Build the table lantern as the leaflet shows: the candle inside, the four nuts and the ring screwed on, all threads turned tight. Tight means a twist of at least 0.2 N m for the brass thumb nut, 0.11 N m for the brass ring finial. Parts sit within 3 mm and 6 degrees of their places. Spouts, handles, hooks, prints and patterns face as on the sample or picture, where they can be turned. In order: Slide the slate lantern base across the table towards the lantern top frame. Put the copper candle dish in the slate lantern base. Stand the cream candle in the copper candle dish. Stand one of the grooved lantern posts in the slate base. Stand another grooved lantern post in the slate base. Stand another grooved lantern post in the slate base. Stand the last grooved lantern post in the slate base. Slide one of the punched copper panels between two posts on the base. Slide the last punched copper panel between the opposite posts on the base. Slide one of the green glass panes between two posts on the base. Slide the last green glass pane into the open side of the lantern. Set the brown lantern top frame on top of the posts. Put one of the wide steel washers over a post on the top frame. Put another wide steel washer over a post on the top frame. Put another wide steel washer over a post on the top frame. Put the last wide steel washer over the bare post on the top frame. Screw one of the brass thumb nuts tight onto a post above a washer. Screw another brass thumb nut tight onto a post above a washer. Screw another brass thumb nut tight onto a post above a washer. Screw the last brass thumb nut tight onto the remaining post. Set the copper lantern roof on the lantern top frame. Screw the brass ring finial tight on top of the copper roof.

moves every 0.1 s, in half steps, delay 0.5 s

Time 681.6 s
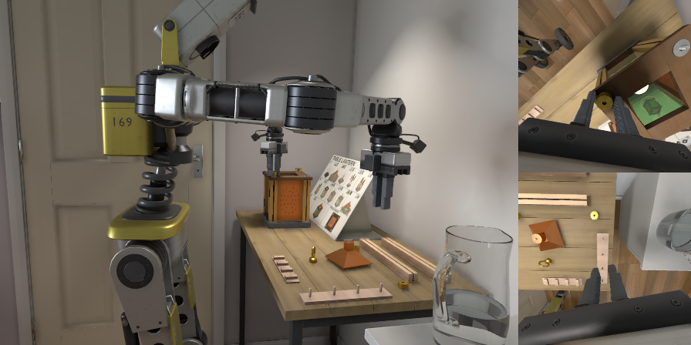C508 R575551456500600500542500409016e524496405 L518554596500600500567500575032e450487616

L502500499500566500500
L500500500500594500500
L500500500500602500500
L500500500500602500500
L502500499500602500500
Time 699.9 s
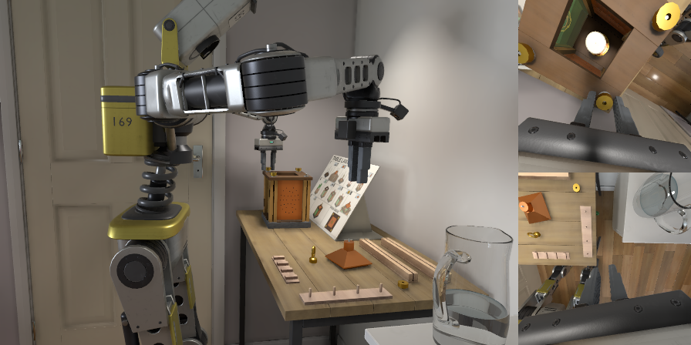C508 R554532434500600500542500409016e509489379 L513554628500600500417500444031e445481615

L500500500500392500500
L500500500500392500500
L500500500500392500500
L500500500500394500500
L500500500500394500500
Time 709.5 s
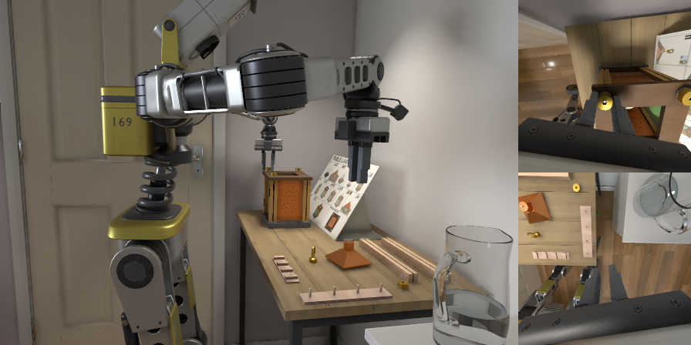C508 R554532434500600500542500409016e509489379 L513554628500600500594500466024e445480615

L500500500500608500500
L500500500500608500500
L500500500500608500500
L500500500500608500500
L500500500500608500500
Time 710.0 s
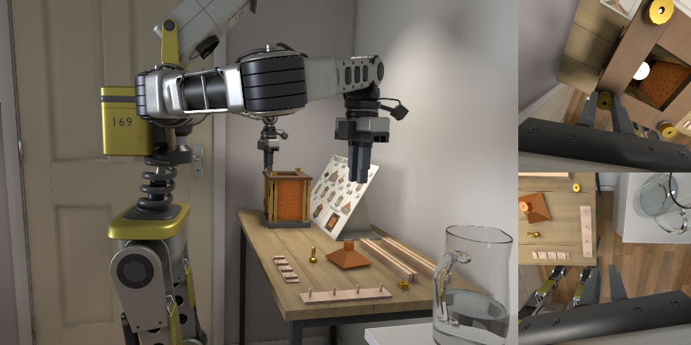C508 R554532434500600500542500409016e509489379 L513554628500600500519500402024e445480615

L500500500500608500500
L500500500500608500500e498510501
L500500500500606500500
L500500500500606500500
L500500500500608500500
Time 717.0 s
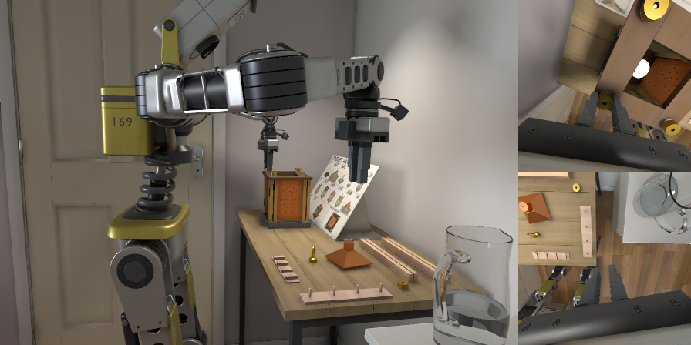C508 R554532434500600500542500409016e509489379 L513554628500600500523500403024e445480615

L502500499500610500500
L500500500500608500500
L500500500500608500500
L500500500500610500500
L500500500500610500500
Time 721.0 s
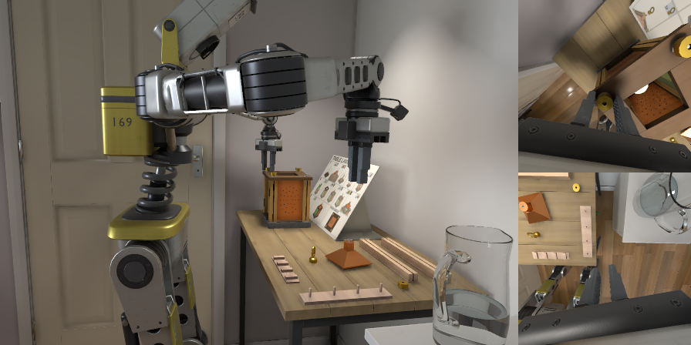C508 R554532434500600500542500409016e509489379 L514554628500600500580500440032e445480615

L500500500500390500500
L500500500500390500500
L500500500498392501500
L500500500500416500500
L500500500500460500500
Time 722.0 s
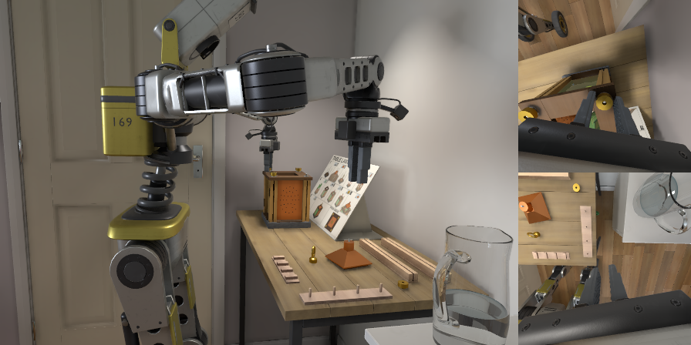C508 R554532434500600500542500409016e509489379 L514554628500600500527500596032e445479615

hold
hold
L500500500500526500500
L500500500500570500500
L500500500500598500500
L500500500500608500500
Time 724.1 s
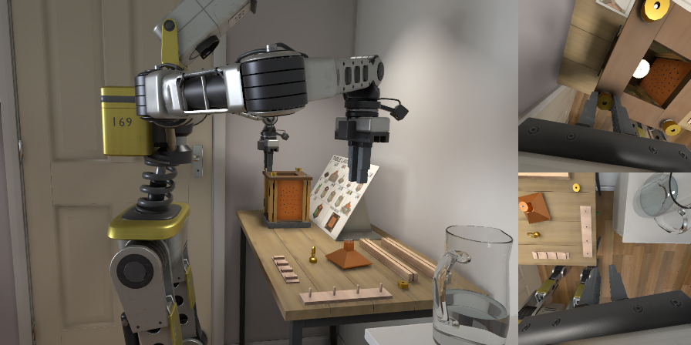C508 R554532434500600500542500409016e509489379 L513554628500600500513500401024e445480615

L502500499500610500500
L500500500500610500500
L500500500500610500500
L500500500500608500500
L500500500500608500500
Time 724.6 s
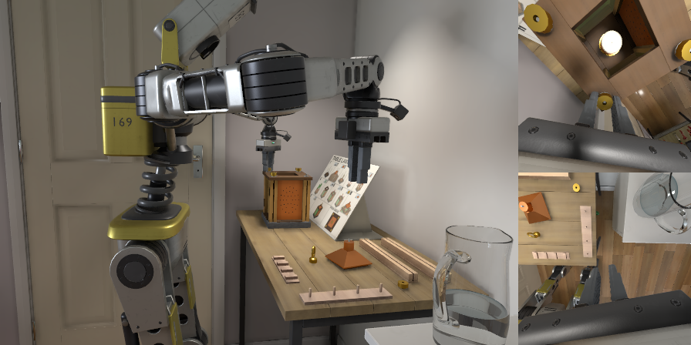C508 R554532434500600500542500409016e509489379 L513555628500600501421500439024e445481615

L500500500500610500500
L500500500500610500500
L500500500500584500500
L500500500500540500500
hold
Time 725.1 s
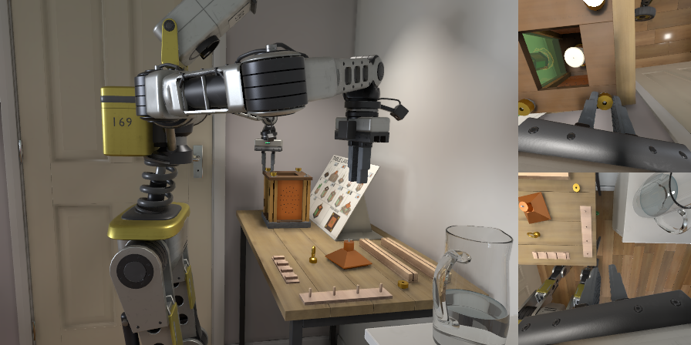C508 R554532434500600500542500409016e509489379 L514555628500600500407500538024e445481615

hold
L500500500500500500510
L500500500500500500508
hold
hold
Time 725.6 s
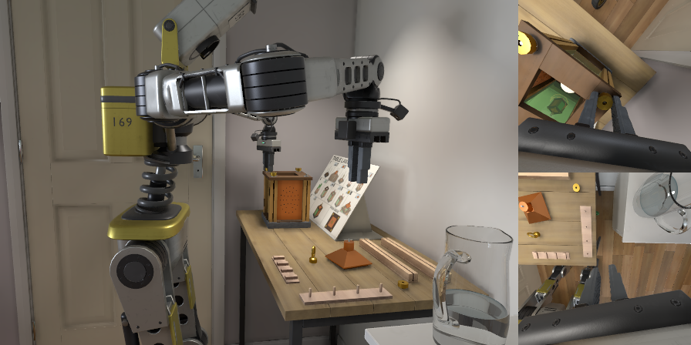C508 R554532434500600500542500409016e509489379 L514555628500600500444500583024e445481615

L500500500500494500500
L500500500500460500500
L500500500500424500500
L500500500500410500500
L500500500500414500500
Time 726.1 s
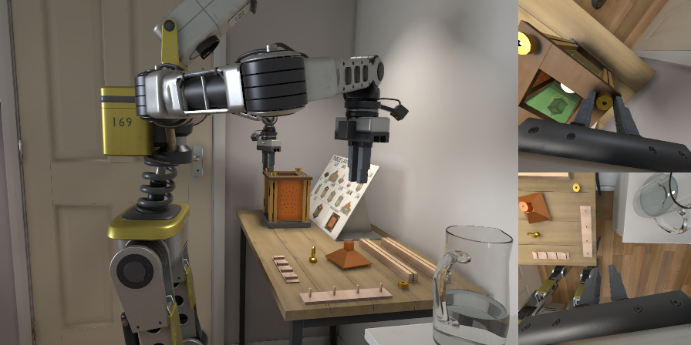C508 R554532434500600500542500409016e509489379 L514555628500600500444500583032e445481615

L500500500500446500500
L500500500500480500500
hold
hold
L500500500500502500481
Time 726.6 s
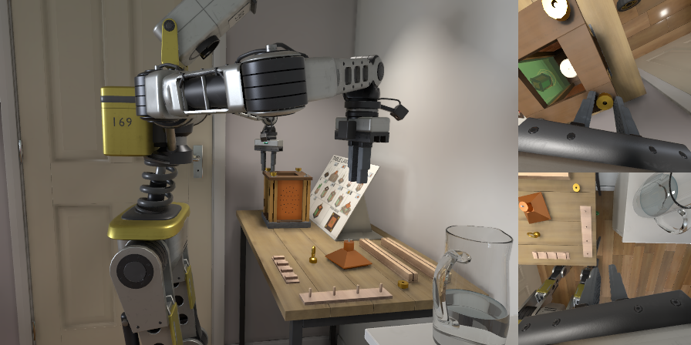C508 R554532434500600500542500409016e509489379 L514555628500600500409500541032e445480615

hold
hold
hold
L500500500500504500500
L500500500500526500500
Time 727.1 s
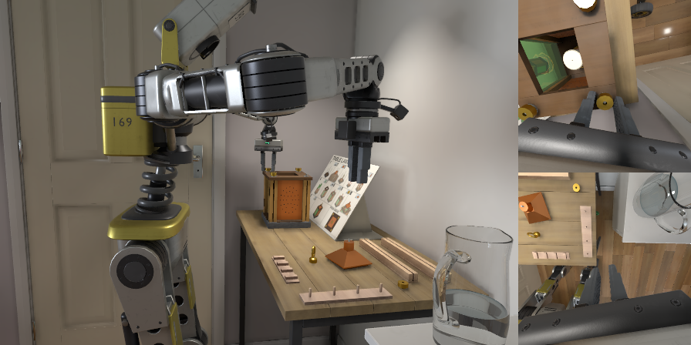C508 R554532434500600500542500409016e509489379 L514555628500600500403500526030e445480615

L500500500500546500500e498508501
L500500500500534500500
hold
hold
L500500500500502500510
L500500500500502500509
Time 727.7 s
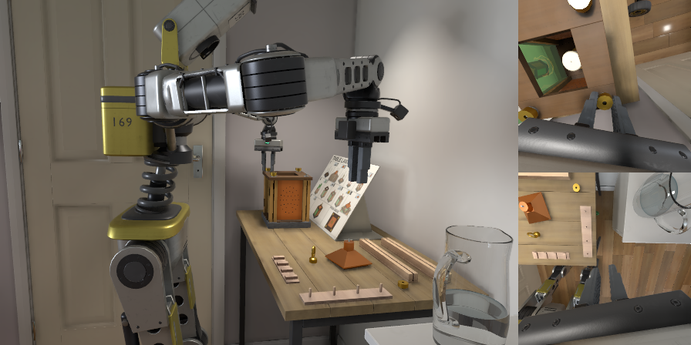C508 R554532434500600500542500409016e509489379 L514555628500600500407500538024e445481615

hold
hold
hold
hold
L500490500
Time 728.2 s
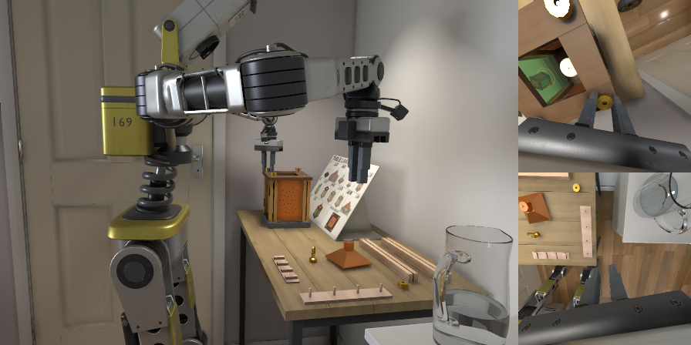C508 R554532434500600500542500409016e509489379 L514555628500600500411500546034e445481615

L500478500
L500466500
L500462500
L500476500
hold
hold
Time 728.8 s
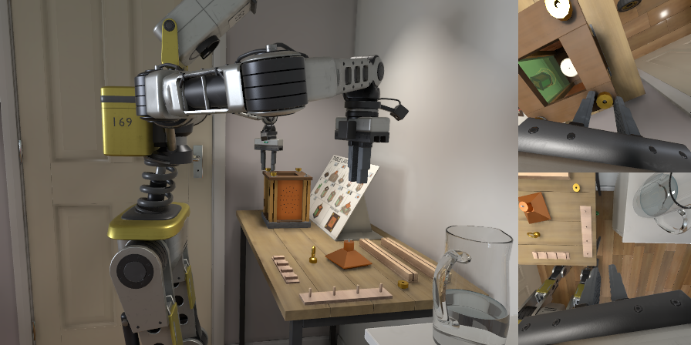C508 R554532434500600500542500409016e509489379 L514553628500600500412500547033e445481615

hold
B500500494
B500500482
B500500469
R499500498 L502500499 B500500458
R499500498 L503500498 B500500448
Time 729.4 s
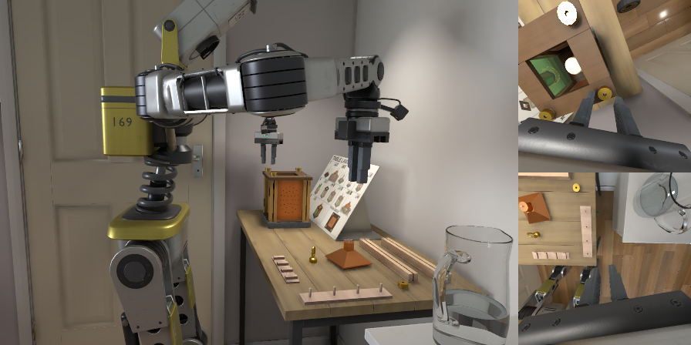C508 R554532434500600500542500409016e509489379 L514547628500600500412500547033e443480615

R499500498 L502500499500502500500 B500500440
B500500434
R499500498 L499498498 B500500429
L501500497 B500500426
B500500426
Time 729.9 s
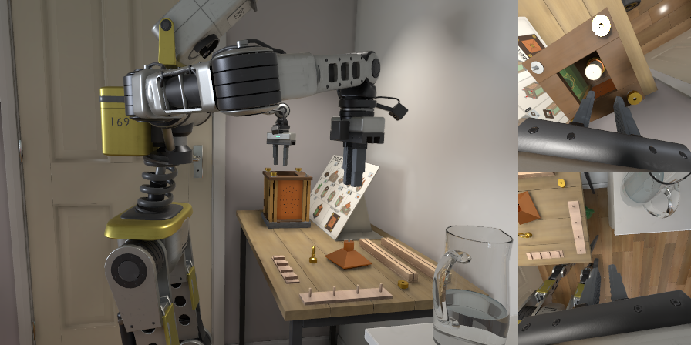C508 R546532420500600500530500404016e494489371 L532547617500600500419500558033e461480614

B500500428
B500500432
B500500438
B500500446
L499500503 B500500456
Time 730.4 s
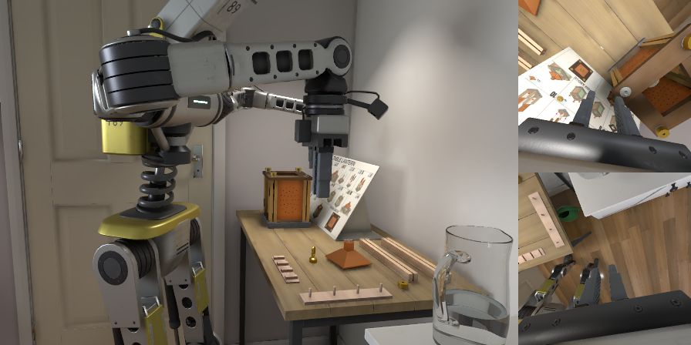C508 R524532393500600500502500400016e460489361 L564547587500600500438500579033e495480603

R501500502 B500500467
B500500479
R503500501 L499500503 B500500491
R503500501 L499500503500498500500
hold
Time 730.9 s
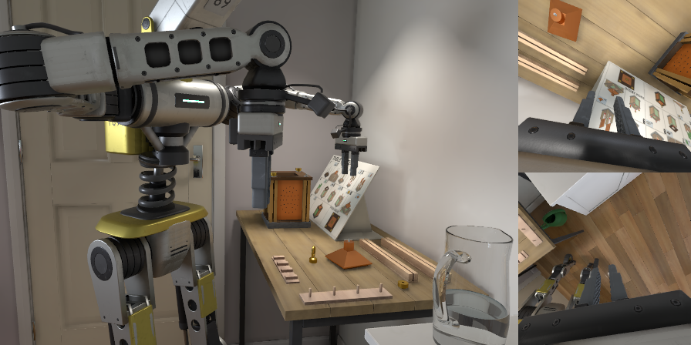C508 R501532376500600500480500402016e432489359 L584547556500600500458500591033e520480588

hold
hold
L501506490500496500500
L504514476500488500500
L505526456500480500500
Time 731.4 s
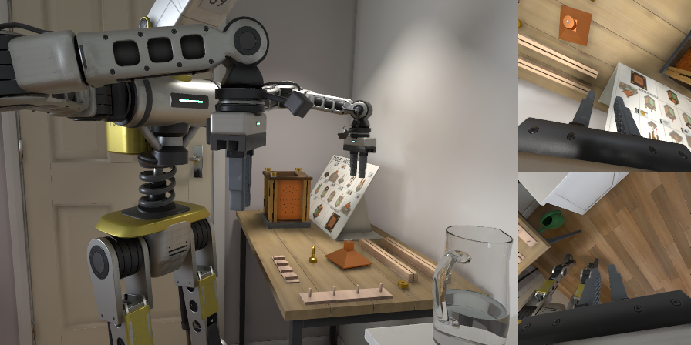C508 R497532374500600500476500403016e427489360 L586547551500600500460500592033e523480585

L507538438500472500500
L511544429500466500500
L510546424500462500500
L511546421500462500500
L511548421500464500503
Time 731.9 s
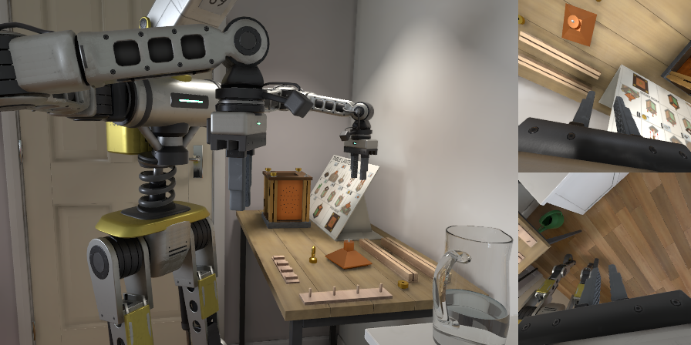C508 R497532374500600500476500403016e427489360 L587550546500600500452500588033e526484583

L509548422499464498500
L510546424499462498500
L509546422500462500500
L511548421500462500500
L511548421500464500500
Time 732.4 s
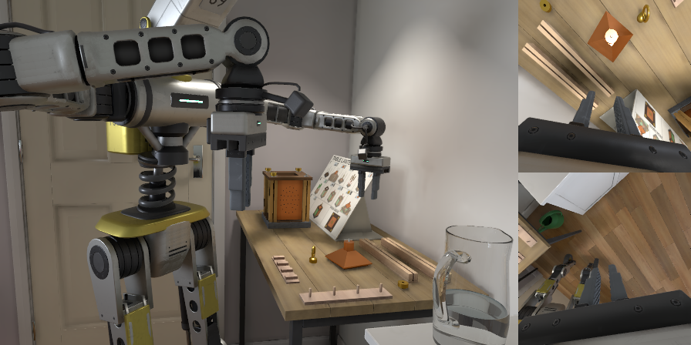C508 R497532374500600500476500403016e427489360 L590562527500600500428499569033e535499576

L509546422499464498500
L509546422499462498500
L512546423500462500500
L512546423502464499500
L509546422501464497500
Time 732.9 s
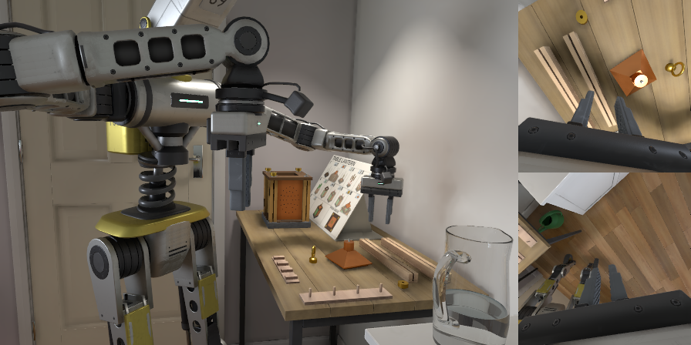C508 R497532374500600500476500403016e427489360 L593575505500600500408500539036e543515560

L509544425499466498500
L508540435500468500500
L507530452500476500500
L505518471499486498500
L501508487
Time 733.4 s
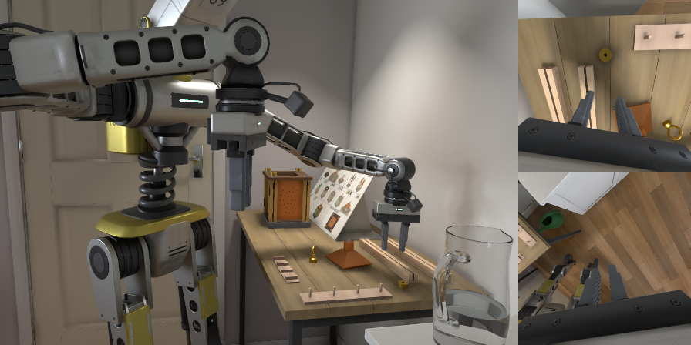C508 R497532374500600500476500403016e427489360 L596589481500600501400500501036e547527534

hold
L500500500
hold
L500502500
L500508500
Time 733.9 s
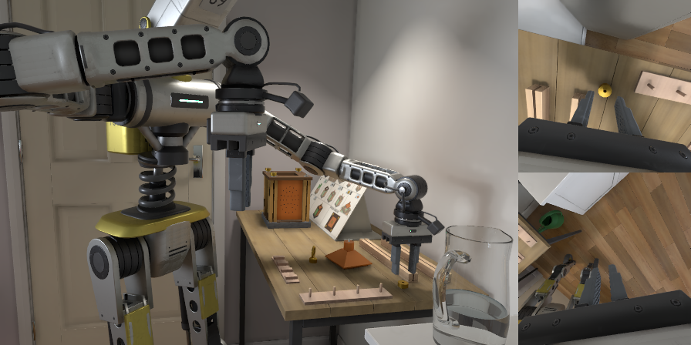C508 R497532374500600500476500403016e427489360 L597597470500600500402500482036e547529520

L500516500
L500528500
L500538500
L499532498
L500522500
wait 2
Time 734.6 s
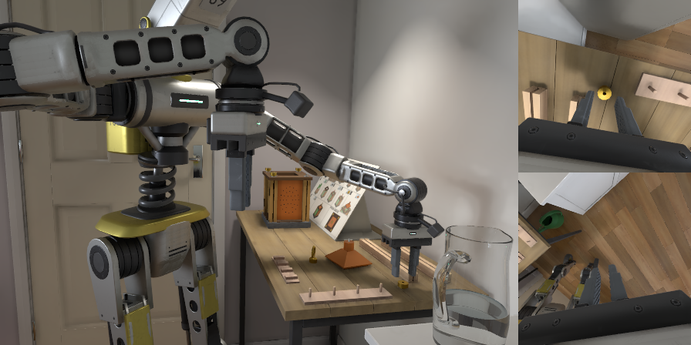C508 R497532374500600500476500403016e427489360 L597598470500600500402500482036e547530520

hold
L500500500500498500476
hold
L500500500500500500500
hold
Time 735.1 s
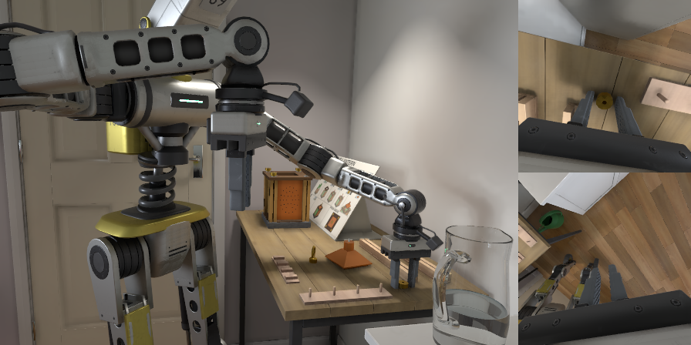C508 R497532374500600500476500403016e427489360 L597605470500600500402500482036e546532517

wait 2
L500488500
L500474500
L502454499
L502440499
L500448500
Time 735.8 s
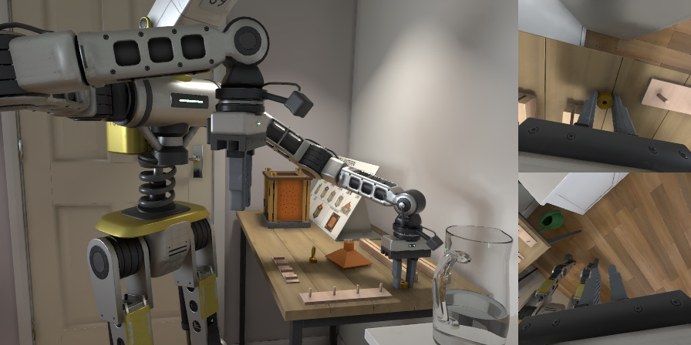C508 R497532374500600500476500403016e427489360 L597605470500600500402500481025e546532517

L500466500
L500484500
hold
hold
B500500501
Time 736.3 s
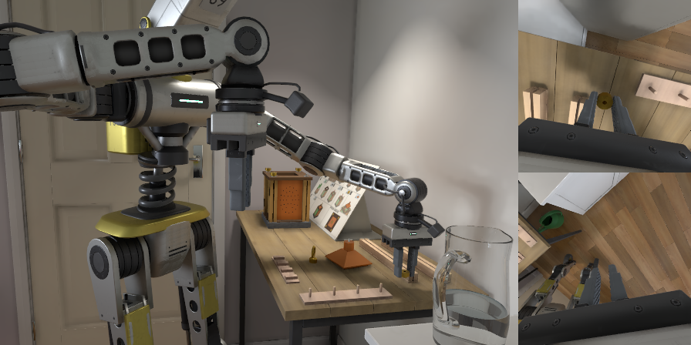C508 R497532374500600500476500403016e427489360 L597596470500600500402500481025e547529520

B500500509
B500500524
R501500502 B500500541
R502500503 L501500504 B500500554
B500500562
R501500502 B500500566
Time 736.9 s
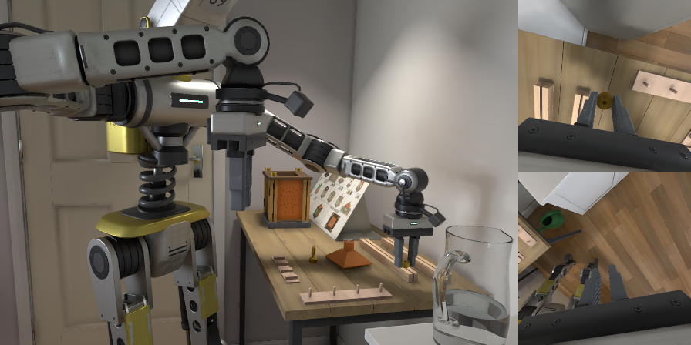C508 R497532374500600500476500403016e427489360 L597592470500600500402500481025e548528522

L500500500 B500500564
B500500557
B500500546
B500500531
R499500498 L501500497 B500500514
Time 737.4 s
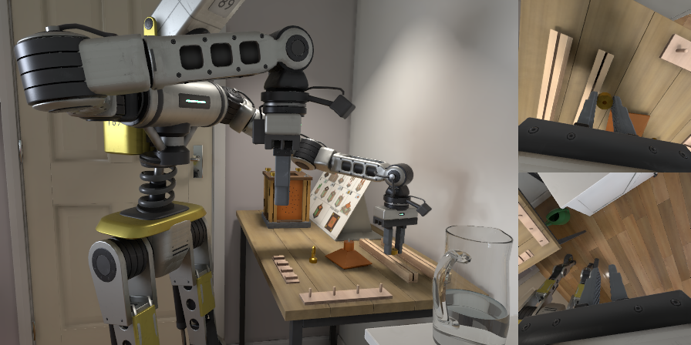C508 R518532387500600500495500400016e455489360 L597592500500600500407500463025e538528545

R498500497 L501500494
hold
hold
hold
L495494510500494500500
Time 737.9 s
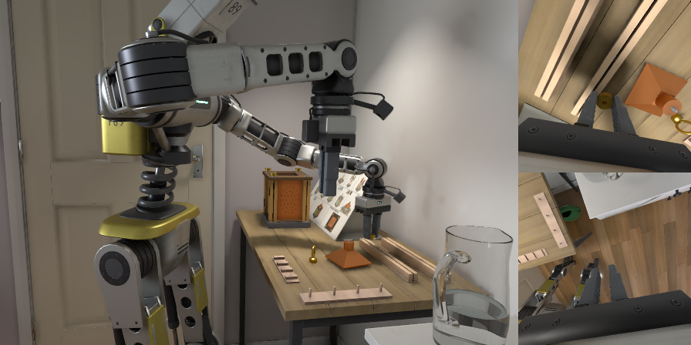C508 R534532403500600500513500401016e474489364 L592592528500600500415500447025e528528559

L487486520500486500500
L480476535500476500500
L472466549500468500500
L469464556500464500500
L467462555498464501500
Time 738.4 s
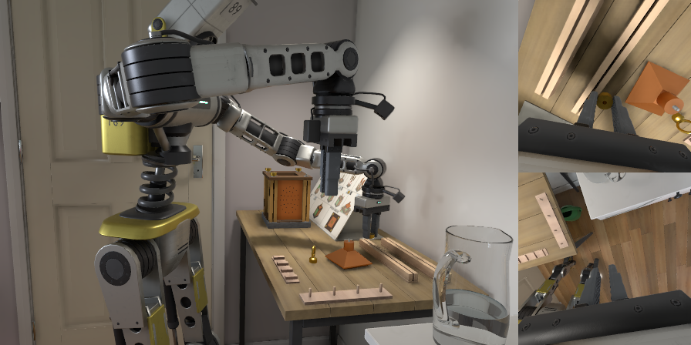C508 R534532402500600500513500401016e474489364 L593592527500600500415500447025e528528558

L467462555499464503500
L468462557501462502500
L469464556500462500500
L468464554500464500500
L467462555500464500500
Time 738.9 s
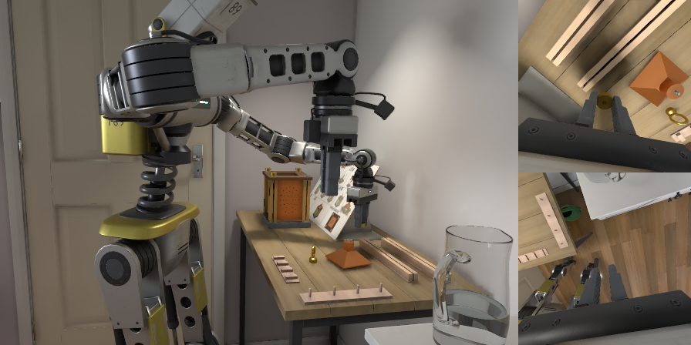C508 R534532402500600500513500401016e474489364 L586584539501600500433501426025e520526575

L468462557500462500500
L468462557501462502500
L467462555499464503500
L468462554498464501500
L469464556500464500500
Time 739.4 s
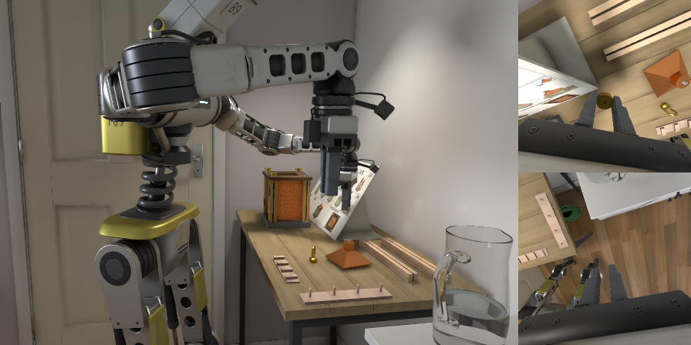C508 R534532402500600500513500401016e474489364 L577574553501600500460500408025e513521586

L468464557500462500500
L468462557500462500500
L469462556500464500500
L468462554500464500500
L467462555500462500500
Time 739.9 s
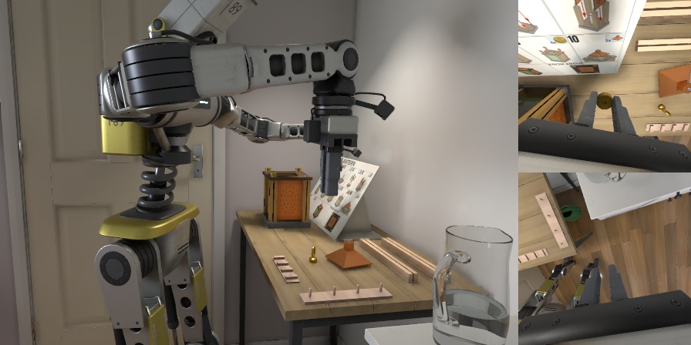C508 R534532402500600500513500401016e474489364 L568563569500600500495500400025e502511599

L467464555500464500500
L469464556500464500500
L470466553500466500500
L477476541501474502500
L486484526501476502500
